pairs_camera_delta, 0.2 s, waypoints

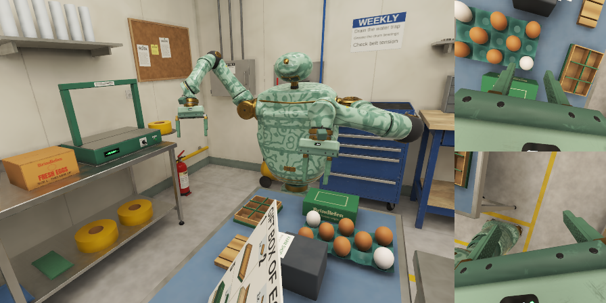R -155 -77 1086, 5 100 -2, -100 5 6, 110. L 269 85 754, -11 99 3, -85 -11 52, 51. Base. Camera 501, -6 -95 -31

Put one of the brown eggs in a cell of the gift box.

R: position x=+0 y=+0 z=+0 | L: position x=-3 y=+4 z=-3 rotation rx=-0.1 ry=+0.0 rz=+0.0 | base forward=+0 left=+0 turn_left=+0.0
